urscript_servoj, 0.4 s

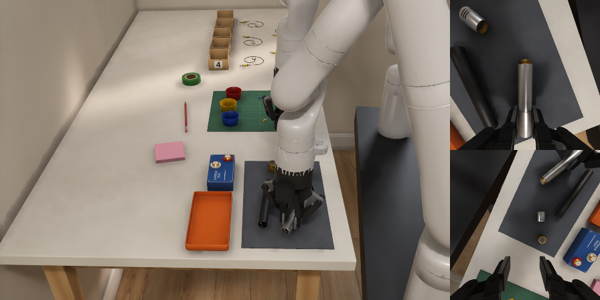R joints 58 22 18 104 -7 56 87, 352 -39 128, 0 0 -100, 82 57 0, 46. L joints 26 21 -3 130 2 29 77, 326 185 32, 0 0 -100, -95 30 0, 19. Camera 295 931 730, 18 -80 -58, -98 -19 -4
servoj([1.0122, 0.3757, 0.3073, 1.8107, -0.1303, 0.9734, 1.5201]) # right
rq_move(117) # right
servoj([0.4555, 0.3654, -0.0497, 2.2716, 0.0367, 0.5038, 1.3402]) # left
rq_move(199) # left

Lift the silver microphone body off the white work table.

servoj([0.2331, 0.2432, -0.1221, 2.2143, -0.2120, 0.6676, 1.5273]) # left
rq_move(254) # left
